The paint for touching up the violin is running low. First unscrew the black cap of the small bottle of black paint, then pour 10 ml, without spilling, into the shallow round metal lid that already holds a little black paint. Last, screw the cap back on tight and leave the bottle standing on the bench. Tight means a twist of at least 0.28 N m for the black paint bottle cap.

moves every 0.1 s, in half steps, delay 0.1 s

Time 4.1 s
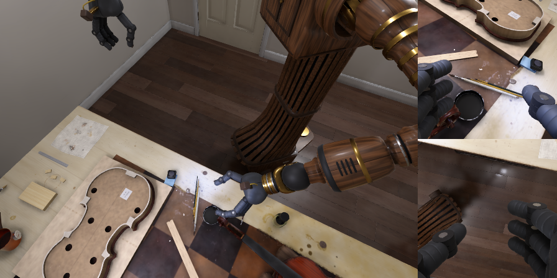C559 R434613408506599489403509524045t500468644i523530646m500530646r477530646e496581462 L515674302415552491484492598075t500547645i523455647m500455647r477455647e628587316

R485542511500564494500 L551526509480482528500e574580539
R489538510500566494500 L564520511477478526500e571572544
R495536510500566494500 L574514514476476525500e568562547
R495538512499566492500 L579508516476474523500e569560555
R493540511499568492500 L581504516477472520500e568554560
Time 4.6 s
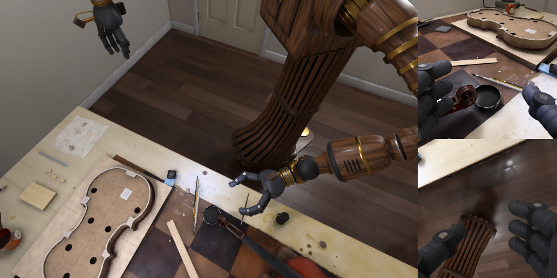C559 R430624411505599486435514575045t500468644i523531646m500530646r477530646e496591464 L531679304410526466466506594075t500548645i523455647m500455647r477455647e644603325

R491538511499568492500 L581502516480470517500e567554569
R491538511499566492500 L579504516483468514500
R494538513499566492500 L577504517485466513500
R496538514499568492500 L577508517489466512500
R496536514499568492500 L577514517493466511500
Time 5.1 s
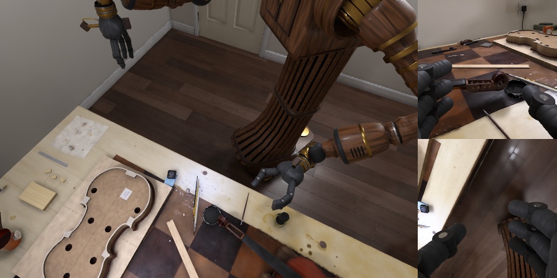C559 R428635414503598482494518598045t500468644i523531646m500530646r477531646e497601466 L553680308422506437438514577075t500548645i523455647m500455647r477455647e661617344

R496536514499566490500 L573524518497466511500
R496538514499566490500 L569534518502466512500
R495536516497566490500 L565542519508470510500
R497534516498562492500 L559548519510474511500
R497528511498550494500 L543544515509478510500
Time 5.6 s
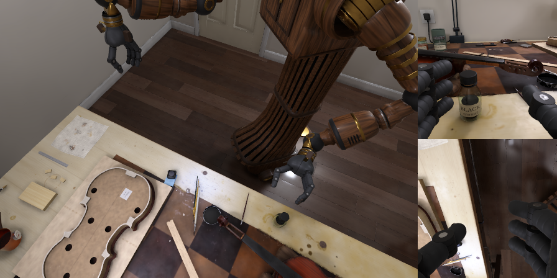C559 R427645418500598480555517582045t500468644i523531646m500530646r477531646e499612469 L573688312445501417417506555075t500548645i523455647m500455647r477455647e670631369

R500518506499536496500 L526532510508486506500
R499508504499520496500 L514518504505494503500
L506508500503498501500
R500500500
hold
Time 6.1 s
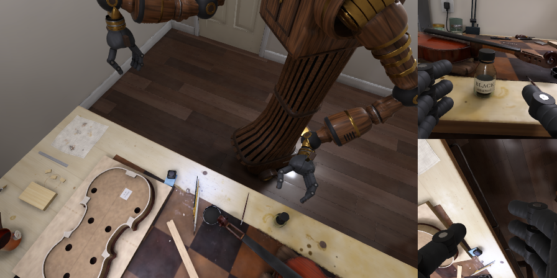C559 R427648419498598479573516567045t500468644i523531646m500530646r477531646e500616470 L579695314453503412412500547075t500548645i523455647m500455647r477455647e669637378

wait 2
L496506493t500495500i500505500m500505500r500505500
L492516482t500490500
L482526464t500495500i500505500m500505500r500505500
L474532447t500495500i500505500m500505500r500505500
L469528437t500496500i500505500m500505500r500505500
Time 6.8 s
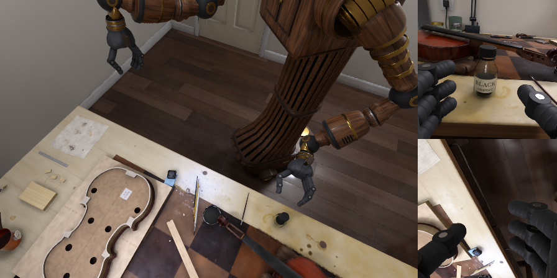C559 R427648419498598479572516567045t500468644i523531646m500530646r477531646e500616470 L577698310452503412412500548065t500541645i523459647m500459647r477459647e666639377

L466520433t500497500i500501500m500501500r500501500
L471510444t500488498i500505499m500505499r500505499
L479506461t500497500i500502500m500502500r500502500
L488502477t500491499i500506500m500506500r500506500
L494498487t500503500i500500501m500500501r500500501
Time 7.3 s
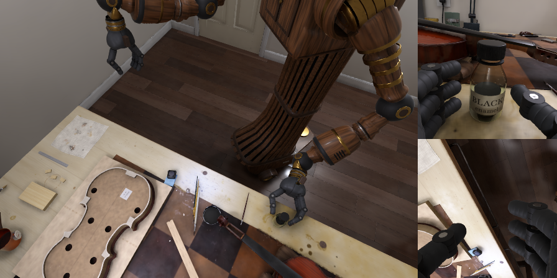C559 R427648419498598479572516567045t500468644i523531646m500530646r477531646e500616470 L569703294452502412412500548052t500534644i523464646m500464646r477464646e656645369

Li500499500m500499500r500499500
L500500500t500505501
hold
hold
R503498501 L500498500
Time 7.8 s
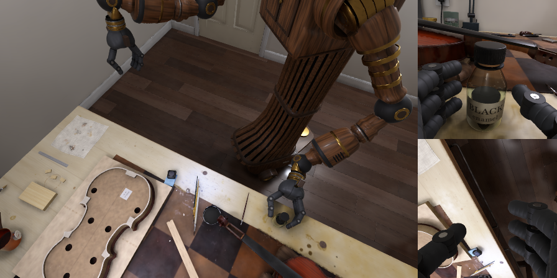C559 R426648420498598479572516567045t500468644i523531646m500530646r477531646e500616470 L567703293452503412412500548055t500537645i523465647m500465647r477465647e655645368

R499500498 L502500499
hold
L504500499
hold
hold
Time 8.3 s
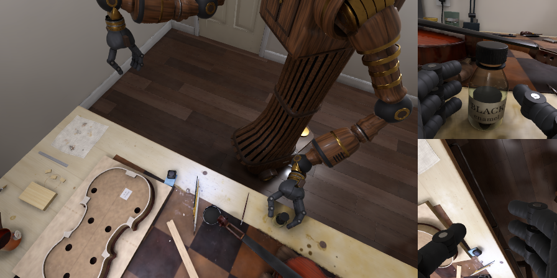C559 R426648419498598479572516567045t500468644i523531646m500530646r477531646e500616470 L568703292453503412412500547056t500537645i523464646m500464646r477464646e655645368

L499498503
hold
Lt500495500i500505500m500505500r500505500
L500500500
Lt500495500i500505500m500505500r500505500
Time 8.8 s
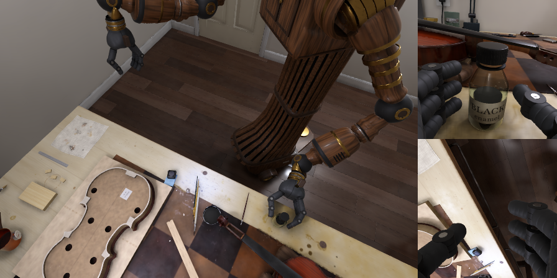C559 R426648419498598479572516567045t500468644i523531646m500530646r477531646e500616470 L568703293453503412412500547054t500537645i523465647m500465647r477465647e655645368

Lt500495500i500505500m500505500r500505500
Lt500495500i500505500m500505500r500505500
Lt500494500i500505500m500505500r500505500
Lt500498500i500505500m500505500r500505500
Lt500500499i500505500m500501500r500501500
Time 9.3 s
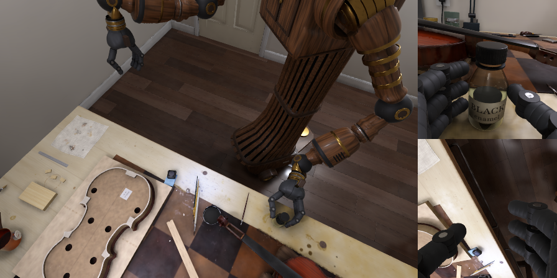C559 R427648420498598479572516567045t500468644i523531646m500531646r477531646e500616470 L568703293453503412412500547040t500530645i523473647m500473647r477473647e655645368

Li500505500
Li500505500
Li500505500
Lt500500501i500502500
Lt500488497i500505498m500506498r500506498
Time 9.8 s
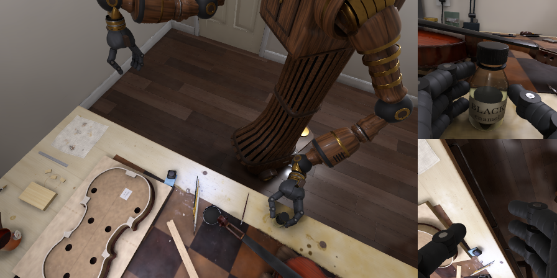C559 R427648420498598479572516567045t500468644i523531646m500530646r477531646e500616470 L568703293453503412412500547040t500531645i523479647m500473647r477473647e655645368

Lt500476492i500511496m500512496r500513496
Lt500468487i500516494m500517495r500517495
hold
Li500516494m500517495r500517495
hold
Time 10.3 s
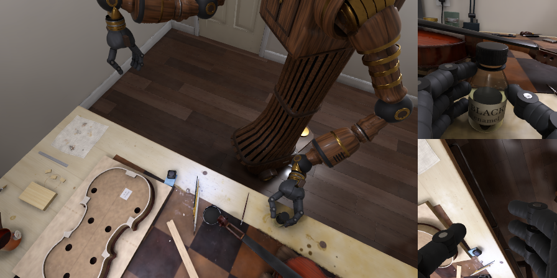C559 R427648420498598479572516567045t500468644i523531646m500531646r477531646e500616470 L568703293453503412412500547035t500528644i523480646m500475646r477475646e655645368

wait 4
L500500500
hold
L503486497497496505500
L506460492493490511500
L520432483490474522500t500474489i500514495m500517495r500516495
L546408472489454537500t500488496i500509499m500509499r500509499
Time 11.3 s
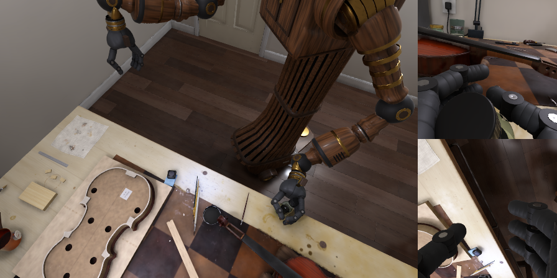C559 R427648420498598479572516567045t500468644i523531646m500530646r477531646e500616470 L569697291458497409409496542000t500505635i523494641m500489642r477489642e655644367

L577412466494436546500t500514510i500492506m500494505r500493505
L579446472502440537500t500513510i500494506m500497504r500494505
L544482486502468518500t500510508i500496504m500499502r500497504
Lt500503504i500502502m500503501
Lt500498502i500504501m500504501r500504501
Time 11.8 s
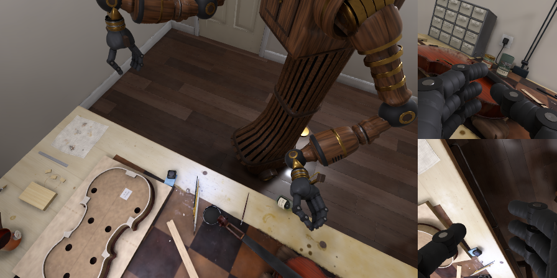C559 R426649419499598479572516567045t500468644i523531646m500530646r477531646e500616470 L584683285499489401404471504008t500513644i523492646m500487646r477488646e654642362

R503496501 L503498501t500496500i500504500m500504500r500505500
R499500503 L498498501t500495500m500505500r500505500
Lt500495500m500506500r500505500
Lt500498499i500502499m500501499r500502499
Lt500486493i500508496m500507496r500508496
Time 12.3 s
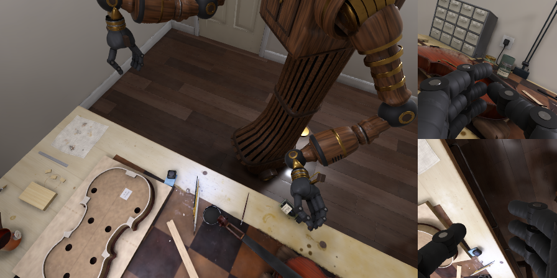C559 R426648420498598479572516567045t500468644i523531646m500531646r477531646e500616470 L584683285499489401404471504000t500508645i523496647m500493647r477494647e654642362

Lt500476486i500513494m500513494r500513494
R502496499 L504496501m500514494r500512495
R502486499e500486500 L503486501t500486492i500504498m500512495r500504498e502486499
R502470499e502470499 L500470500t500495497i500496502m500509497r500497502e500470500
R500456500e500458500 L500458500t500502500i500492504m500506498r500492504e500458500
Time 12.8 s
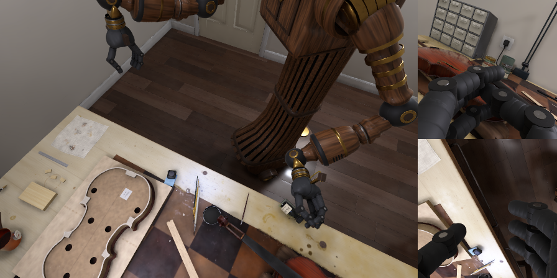C559 R426646419498598479572516567045t500468644i523531646m500530646r477531646e500615470 L584680285499489401405471504000t500501642i523507641m500489647r477505641e654641361

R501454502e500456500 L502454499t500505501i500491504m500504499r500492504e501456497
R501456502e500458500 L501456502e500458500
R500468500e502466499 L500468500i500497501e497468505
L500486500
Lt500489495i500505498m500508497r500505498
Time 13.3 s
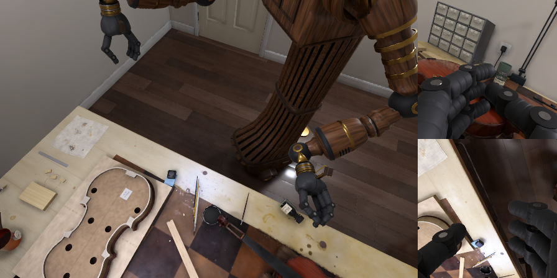C559 R426636420498598479572516567045t500468644i523531646m500531646r477531646e500604470 L585670285499489401405471504000t500507643i523498646m500492647r477497646e654630362

Lt500479488i500511495m500514494r500511495
Lt500477485i500512494m500515493r500512494
Lt500485490i500505497m500512494r500505497
R503498501 Lt500492494i500499501m500511495r500498501
L499502503506498500500t500504500i500487505m500502498r500487505
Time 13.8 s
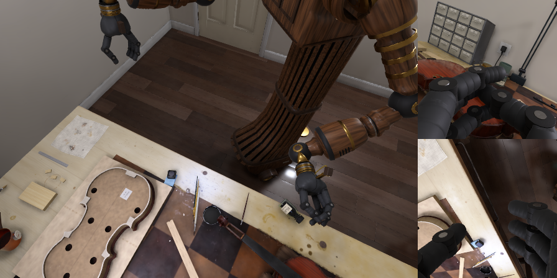C559 R426636419498598479572516567045t500468644i523531646m500530646r477531646e500604470 L585670285499489401405471504000t500499640i523508641m500489648r477507641e654630362

L497506503513494502500t500526504i500469506m500485500r500477505
L494510506527488504500t500533504i500466504m500474500r500466504
L489514510537482505500t500535503i500468501m500478500
L487518513542480505500t500524501i500479500m500484500r500479501
L488520514544482505500r500487500
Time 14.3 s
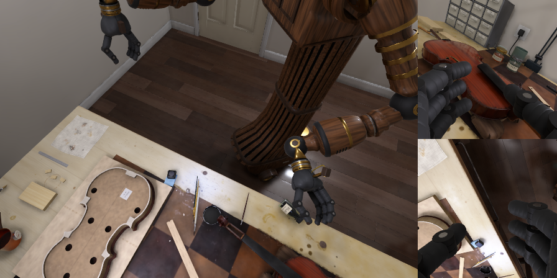C559 R427636420498598479572516567045t500468644i523531646m500531646r477531646e500604470 L583674286510511401406469487046t500531644i523471647m500467647r477473647e653629359

L487518517546482504500t500506500m500496500
L487518519545482502500
L485518520545482502500m500500499
L486518521545482502500t500500501
L487516525547482502500
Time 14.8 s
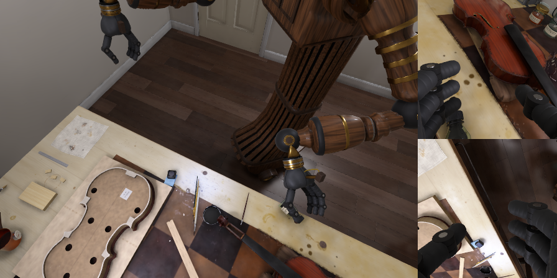C559 R427636420498598479572516567045t500468644i523531646m500530646r477531646e500604470 L579680292524550417411477460060t500540644i523463647m500462647r477464647e647624348

L489514525546482500500t500499501m500501500
L489512525546482500500t500499500
L487510525545482502500
L490508526545482502500
L492506526542484501500
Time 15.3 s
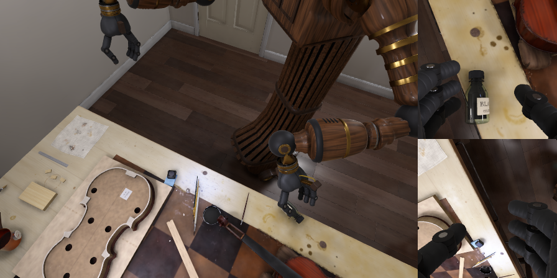C559 R426636419498598479572516567045t500468644i523531646m500530646r477531646e500604470 L576684299535579450420498441058t500539645i523463647m500463647r477463647e640617337

L494504521532488502500
L496502514520492502500
hold
L500500500504500501500
L500500500
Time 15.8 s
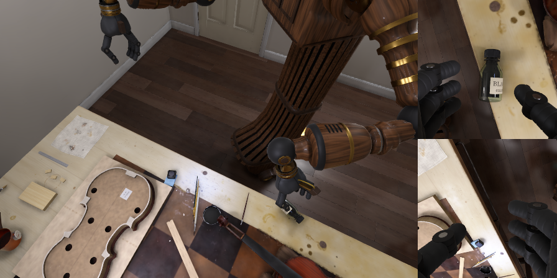C559 R427636419498598479572516567045t500468644i523531646m500531646r477531646e500604470 L575685304537588470424510435058t500539645i523463647m500463647r477463647e636613332

L501500502500500500500
hold
hold
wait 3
L498498501
hold
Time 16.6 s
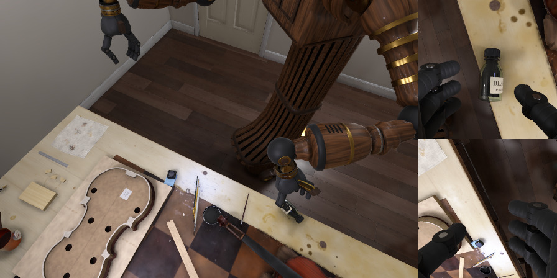C559 R427636420498598479572516567045t500468644i523531646m500530646r477531646e500604470 L575685304537588470424510435058t500539645i523463647m500463647r477463647e636612331

hold
hold
L502502499503500503500t500498500i500501500m500501500r500501500
L503504497508498506500t500494500i500503500m500503500r500503500
L504506492513496508500t500498500i500501500m500501500r500501500
L505510490517496513500t500493499i500504500m500504500r500504500
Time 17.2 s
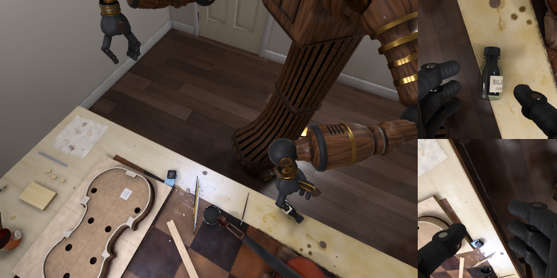C559 R427636420498598479572516567045t500468644i523531646m500530646r477531646e500604470 L575686304536589473424511435056t500537645i523464647m500464647r477464647e636610330

L505514490523496518500t500501500i500501500m500501500r500500499
L505516490525494517500m500499500r500499500
L505518490523494518500i500499500m500499500r500499500
L505522490523494520500
L505530490523494518500
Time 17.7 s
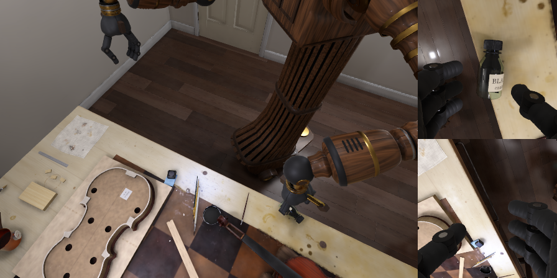C559 R427636419498598479572516567045t500468644i523531646m500531646r477531646e500604470 L576690301523597492426512434053t500536645i523466647m500465647r477465647e635590321

L505540490520494517500
L507546496514496512500
R503496501 L509548501509498508500
R503496501 L507540502
L503528503
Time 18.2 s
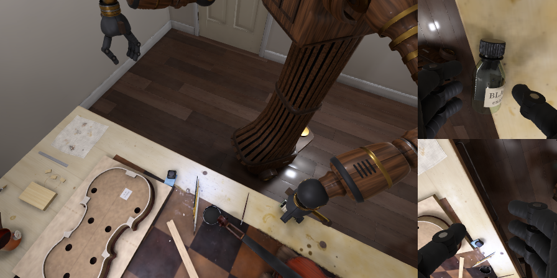C559 R427636419498598479572516567045t500468644i523531646m500530646r477531646e500604470 L578701300510599509427514433054t500536645i523465647m500465647r477465647e638598325

R497502503 L499518503
L497510503
L501504502
hold
hold
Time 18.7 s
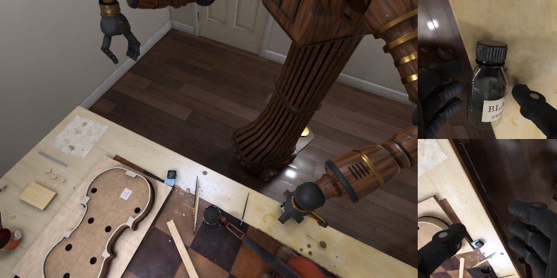C559 R426636420498598479572516567045t500468644i523531646m500531646r477531646e500604470 L578706300510599509427514433054t500536645i523465647m500465647r477465647e638605329

hold
Lt500496500i500504500m500504500r500504500
Lt500495500i500505500m500505500r500505500
Lt500495500i500505500m500505500r500505500
Lt500495500i500505500m500505500r500505500
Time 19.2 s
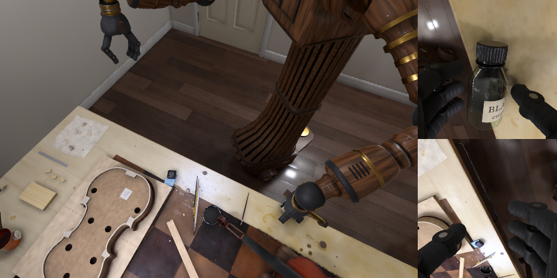C559 R426636420498598479572516567045t500468644i523531646m500530646r477531646e500604470 L578706300510599509427514433049t500534645i523468647m500468647r477468647e638605328

R502498499 Lt500495500i500505500m500505500r500505500
Lt500495500i500505500m500505500r500505500
Lt500499500i500505500m500505500r500505500
Li500505500m500501500r500500499
Li500505500
